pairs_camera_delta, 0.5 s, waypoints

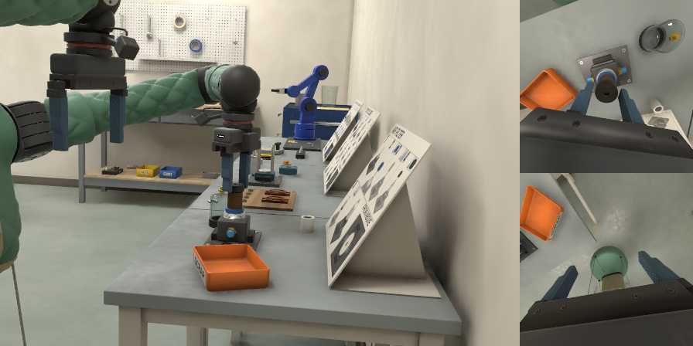R -251 -51 828, -4 98 17, -41 14 -90, 110. L -52 23 1196, -5 98 18, 57 -12 81, 46. Camera 1166, 5 -98 -17

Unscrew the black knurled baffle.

R: position x=+0 y=+0 z=+0 | L: position x=+0 y=+0 z=+0 rotation rx=+0.0 ry=-0.2 rz=-0.1 grip=-43
